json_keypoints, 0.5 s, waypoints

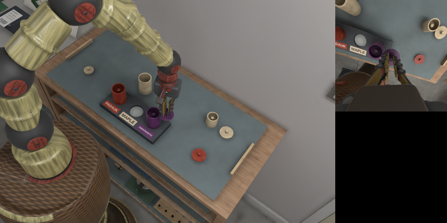R 382 -310 187, 0 -1 -100, 0 -100 1, 11. Base. Camera -311 -482 1232, 55 13 -83, 28 -96 3
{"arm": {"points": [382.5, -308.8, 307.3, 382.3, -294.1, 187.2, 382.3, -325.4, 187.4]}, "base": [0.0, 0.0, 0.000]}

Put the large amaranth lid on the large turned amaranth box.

{"arm": {"points": [395.7, -252.8, 324.4, 395.6, -242.4, 204.4, 395.6, -262.4, 204.3]}, "base": [0.0, 0.1, 0.000]}
